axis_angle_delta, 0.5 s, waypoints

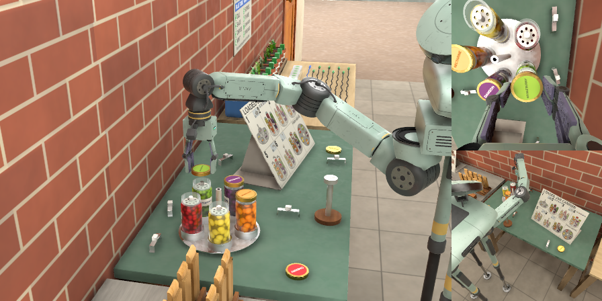R 810 51 182, 0 0 -100, 100 -6 0, 57. Base. Camera 423 1407 848, 21 -89 -40, -98 -22 -1

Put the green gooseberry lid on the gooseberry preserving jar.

position: 0.0 0.6 -1.9; rotation: -1.00 0.05 0.01 10.6; gripper: 4.8
base: 0.0 0.0 0.0
